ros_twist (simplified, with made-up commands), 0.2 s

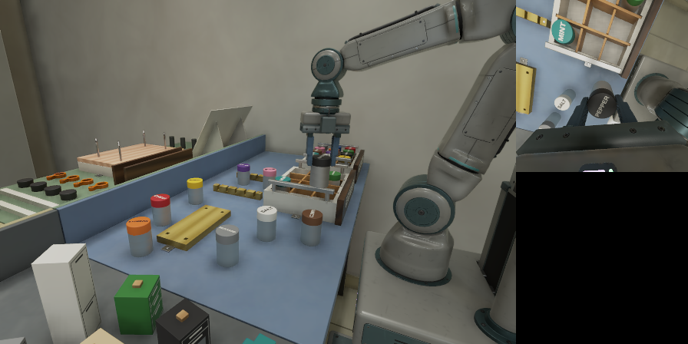R 300 7 189, 0 0 -100, -92 -40 0, 47. Base. Camera 181 673 363, 38 -87 -30, -91 -41 2

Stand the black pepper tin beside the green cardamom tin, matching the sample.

twist: {linear: {x: -0.005, y: -0.241, z: 0.005}, angular: {x: 0.00, y: 0.00, z: 0.15}}
gripper: {position: 0.037}
cmd_vel: {linear: {x: 0.000, y: 0.000}, angular: {z: 0.00}}
